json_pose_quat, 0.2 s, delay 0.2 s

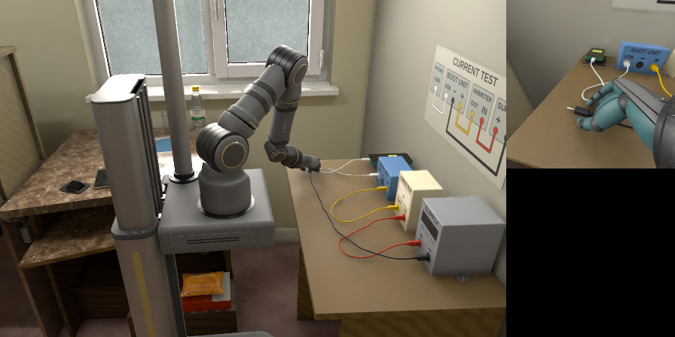R 354 345 14, 15 63 -76, 98 -21 1, 16, tips 12 19 104, 12 58 105, 6 36 62. Base. Camera 78 -905 693, 5 88 -47, 100 -7 -3
{"arm": {"position": [0.354, 0.345, 0.014], "rotation": [0.212, -0.729, -0.591, -0.273], "gripper": 0.016, "thumb": [0.012, 0.019, 0.104], "index": [0.012, 0.058, 0.105], "middle": [0.006, 0.036, 0.062]}, "base": [0.000, 0.000, 0.000]}

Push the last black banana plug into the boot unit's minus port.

{"arm": {"position": [0.354, 0.345, 0.010], "gripper": 0.000, "thumb": [0.014, 0.031, 0.102], "index": [0.015, 0.044, 0.102], "middle": [0.006, 0.036, 0.059]}}
